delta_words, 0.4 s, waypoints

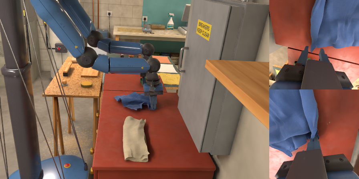R 136 585 1142, 11 99 1, 99 -11 6, 3. L 117 557 1336, 11 99 1, -99 11 -8, 39. Base. Camera 1530, 2 40 92, 100 -6 0

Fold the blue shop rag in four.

R near 1 close 2 L left 50 up 30 near 20 tipnear 1 ccw 6 tipleft 2 B500500500
